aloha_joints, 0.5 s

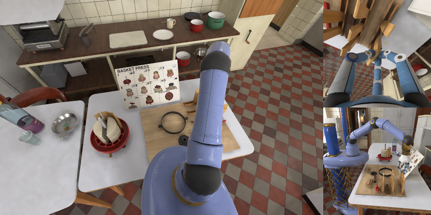R joints 21 54 -19 64 18 64 -40, 572 -306 189, 1 0 -100, 100 0 1, 5, tips 0 -13 147, 7 6 144, -6 6 144. Torso joints 578. Base. Head -13 54. Camera 11 134 832, 57 -13 -81, -22 -97 0
[0.366, 0.942, -0.337, 1.120, 0.306, 1.120, -0.705, 0.04, 0.000, -0.013, 0.147, 0.007, 0.006, 0.144, -0.006, 0.006, 0.144, 0.578, 0.000, 0.000, 0.000, -0.225, 0.948]

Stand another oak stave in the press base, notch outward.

[0.324, 0.766, -0.351, 1.028, 0.242, 1.380, -0.663, 0.00, 0.000, 0.001, 0.139, -0.004, -0.002, 0.136, 0.006, -0.003, 0.135, 0.578, 0.000, 0.000, 0.000, -0.225, 0.948]
